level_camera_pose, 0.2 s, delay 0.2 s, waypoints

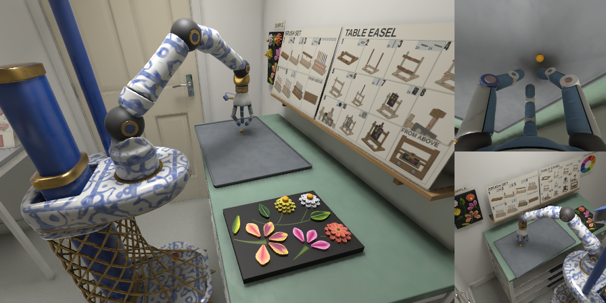R 53 399 1003, 0 100 -1, 87 1 50, 25, tips 0 -20 147, 18 10 147, -18 10 146. Base. Camera 470, -3 49 87, 100 6 0
R513600501500600499587501550025t500500500i500500500m500500500 B500500500

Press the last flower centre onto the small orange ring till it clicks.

R511603508500600500586500550025i500500499
